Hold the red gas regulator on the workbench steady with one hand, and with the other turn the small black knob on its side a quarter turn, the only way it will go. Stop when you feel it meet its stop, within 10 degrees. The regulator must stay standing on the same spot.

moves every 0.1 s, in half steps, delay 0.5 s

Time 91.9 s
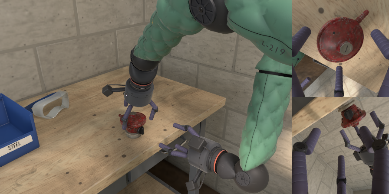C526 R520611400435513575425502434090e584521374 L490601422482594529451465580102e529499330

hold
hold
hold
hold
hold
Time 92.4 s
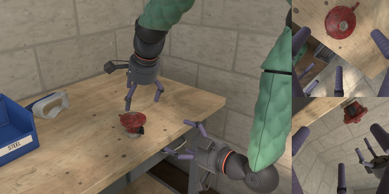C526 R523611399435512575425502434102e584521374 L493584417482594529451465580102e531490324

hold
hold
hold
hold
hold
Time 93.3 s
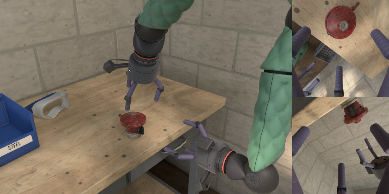C526 R523611399435512575425502434102e584521374 L493584417482594529451466580102e531490324

done
